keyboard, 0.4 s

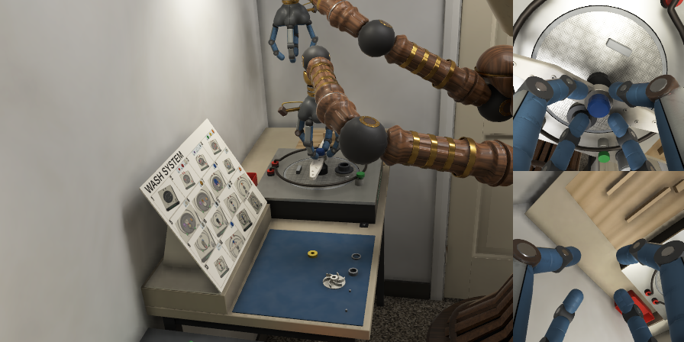R 90 464 1926, 0 100 0, -17 0 -99, 67, tips 0 -43 179, 44 0 178, 0 44 178, -44 0 178. L 132 673 1539, 0 100 0, -83 0 57, 44, tips 0 32 179, 31 0 179, 0 -32 179, -32 0 179. Camera 1679, -4 43 90, 100 10 0

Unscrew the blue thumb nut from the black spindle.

L> r4 q1 x8 thumb 0 -5 1 index -5 0 0 middle 0 5 0 ring 5 0 0
